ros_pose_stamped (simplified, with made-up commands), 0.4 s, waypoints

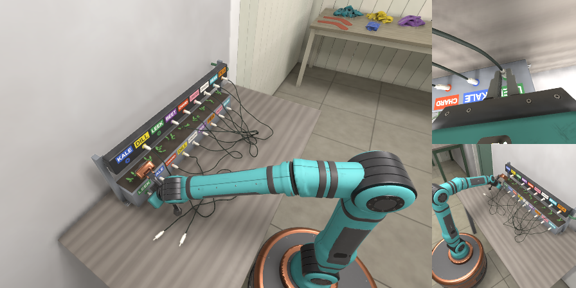R 657 389 51, 65 19 -74, -29 96 0, 12. Camera 128 497 833, 53 -45 -72, -66 -75 -2
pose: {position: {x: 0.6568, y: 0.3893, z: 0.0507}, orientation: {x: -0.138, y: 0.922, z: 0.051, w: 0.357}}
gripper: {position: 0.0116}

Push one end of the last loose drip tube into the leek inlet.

pose: {position: {x: 0.6604, y: 0.3903, z: 0.0473}, orientation: {x: -0.126, y: 0.923, z: 0.045, w: 0.361}}
gripper: {position: 0.0000}
